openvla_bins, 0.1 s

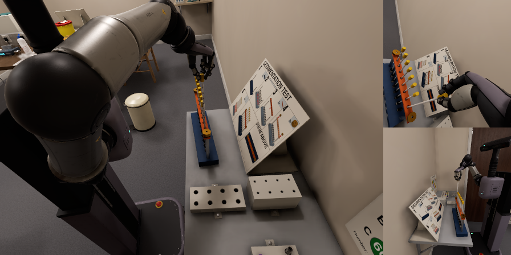R 29 -153 560, 10 73 67, 85 -41 32, 4, tips 12 30 104, 19 44 105, 5 48 105, -8 36 47. Base. Camera 1437, -9 -73 -67

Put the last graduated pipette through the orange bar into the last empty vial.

129 138 138 128 128 128 0 128 128 128 128 128 128 128 128 128 128 128 128 128 128 128
